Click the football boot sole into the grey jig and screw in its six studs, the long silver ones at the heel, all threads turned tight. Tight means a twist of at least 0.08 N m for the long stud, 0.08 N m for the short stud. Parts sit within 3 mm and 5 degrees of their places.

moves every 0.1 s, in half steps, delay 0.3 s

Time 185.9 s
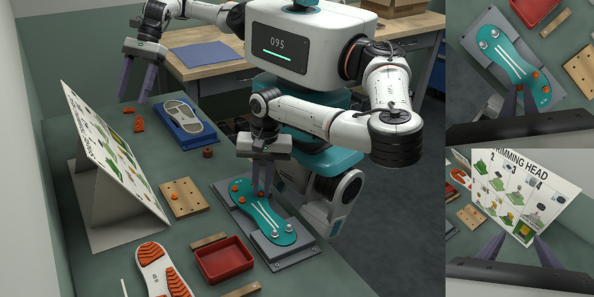C534 R433632510470582451415500552076e465591616 L526670447500600500401500512016e574591390

L500500500500590500500e498488500
L500500500500610500500
L500500500500614500500
L500500500500614500500
L500500500500614500500e497490503
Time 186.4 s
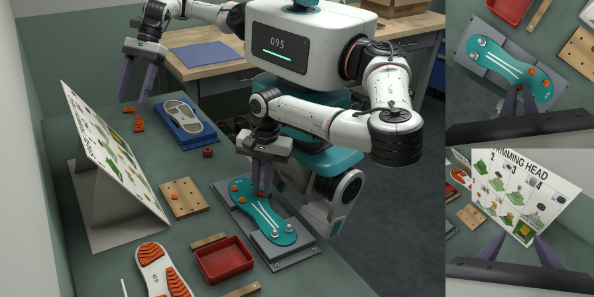C534 R433632510470582451415500552076e465591616 L526670446499600500416500555016e574590390

L500500502500614500500
L500500502500614500500
L500500502500614500500e496488501
L500500502500614500500
L500500502500614500500
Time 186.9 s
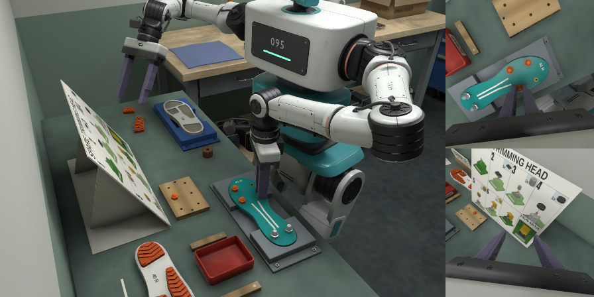C534 R433632510470582451415500552076e465591616 L526670446500600500509500600016e574588390

L500500502500614500500
L500500502500614500500e498488500
L500500502500614500500
L501500504500614500500
L501500504500614500500
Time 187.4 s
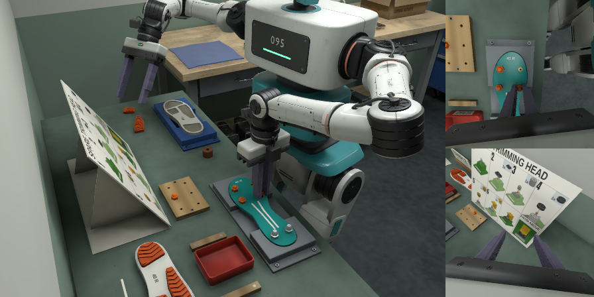C534 R433632510470582451415500552076e465590616 L526670446500600500592500539016e573585391

L501500504500614500500e496490501
L501500504500614500500
L503500503500614498500
L502500502500606498500
L502500502500568498500
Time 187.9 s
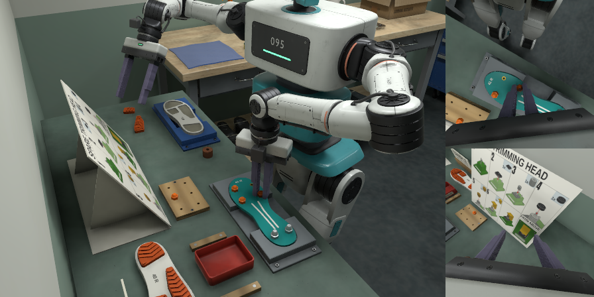C534 R433632510470582451415500552076e465590616 L525670446500600500578500438016e573583391

L502500502500526500500
hold
hold
L500500502500504500510
L500500502500504500508
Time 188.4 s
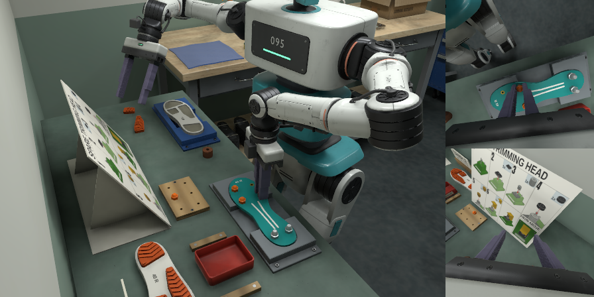C534 R433632510470582451415500552076e465590616 L526670446500600500529500404016e573583391

hold
hold
hold
hold
L500492498500494500500
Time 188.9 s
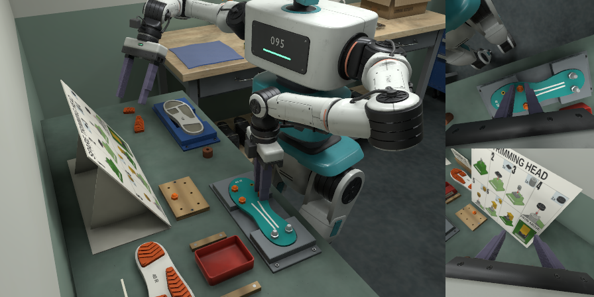C534 R433632510470582451415500552076e465590616 L526670447500600500527500404024e572583391

L500478498500484500500
L492468500500462500505e500478502
L476464503500436500500e489476505
L458470503500414500500e474480510
L443484503502400500500
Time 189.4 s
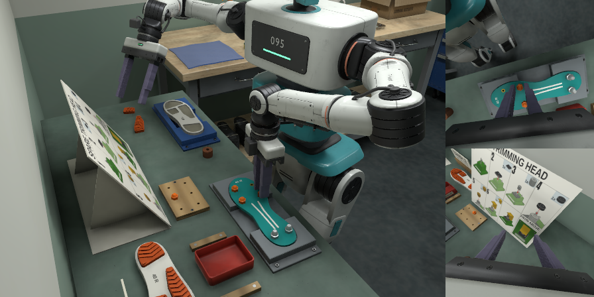C534 R433632510470582451415500552076e465590616 L525666446500600500541500409024e573581391

L435496502502394500500
L431500503500394500500
L431502503500394500500e450496524
L431502503500392500500
L433500503500392502500
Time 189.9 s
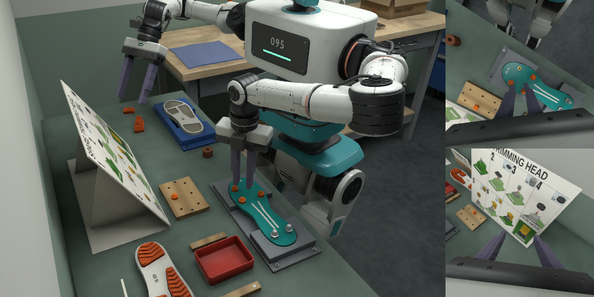C534 R433632510470582451415500552076e465591616 L510662447500600500597500477029e562579395

L433500503498394502500
L431500503498394500500
L431500503500392502500e456496532
L431500503500392502500
L433498503498392502500
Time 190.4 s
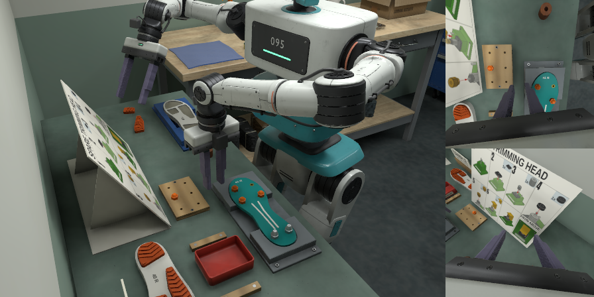C534 R433632510470582451415500552076e465591616 L491662448501600500570499571029e548579403

L433500503498394502500
L433502503500394502500
L447508502500416502500
L472516502498454502500
L490516500498484502500
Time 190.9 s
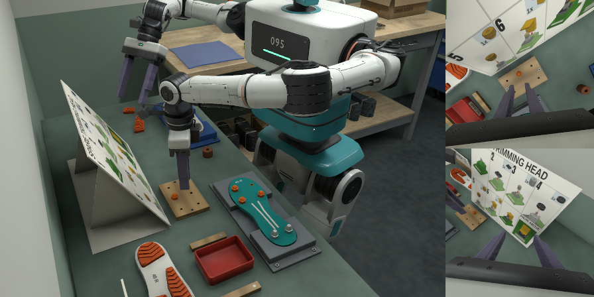C534 R433632510470582451415500552076e465590616 L472662449500600500476500597029e537579413

hold
L500502500500500500500
L500500500
hold
L500508500
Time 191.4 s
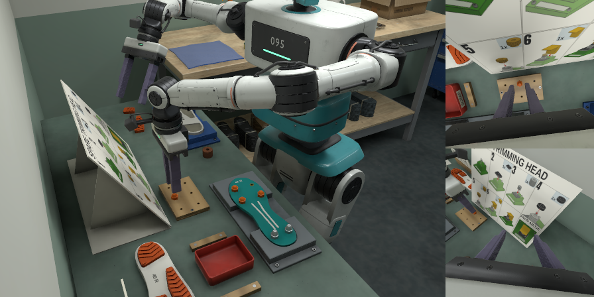C534 R433632510470582451415500552076e465590616 L469665449500600500456500590029e534581416

L500524500
L500532500
L500532500
L500526500
L498520500
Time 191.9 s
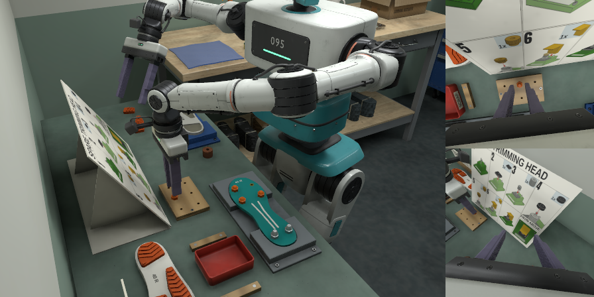C534 R433632510470582451415500552076e465590616 L469669449500600500456500590029e534583416

L500514500500500500471
hold
hold
hold
hold
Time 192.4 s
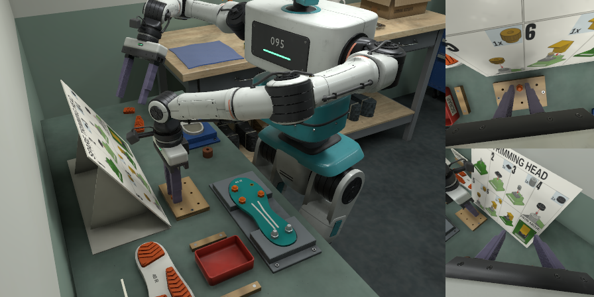C534 R433632510470582451415500552076e465590616 L469674449500600500456500590019e533586417

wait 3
L500486500500494500500
L500472500500488500500
L500456500500482500500
L504446501500474500500
L532450505500464500500
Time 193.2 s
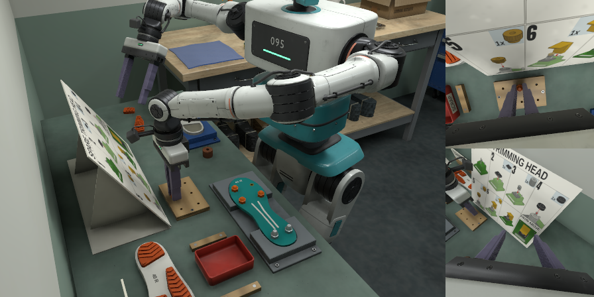C534 R433632510470582451415500552076e465590616 L469671449500600500452500588016e534584416

L564464510500456500500e536456469
L589480515502450500500e548460460
L606494517502448498500e554466459
L613500520502448498500
L615502519502446498500
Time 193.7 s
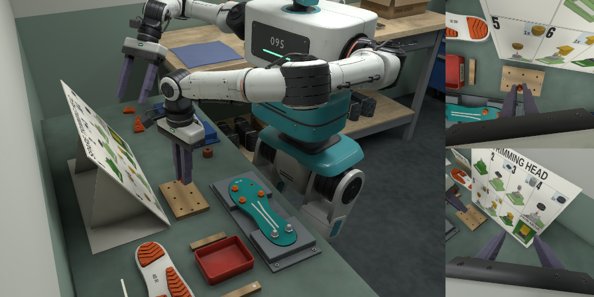C534 R433632510470582451415500552076e465590616 L481660451499600500424499565016e541574410

L617502519502446498500
L613502518501450496500
L591500514499458496500
L564500510500470498500
L534502507502484498500
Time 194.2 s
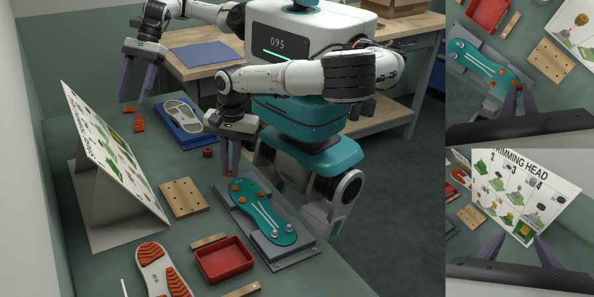C534 R433632510470582451415500552076e465591616 L512660456499600500402499522016e556567401

hold
hold
L500500500
L500504500
L500526502
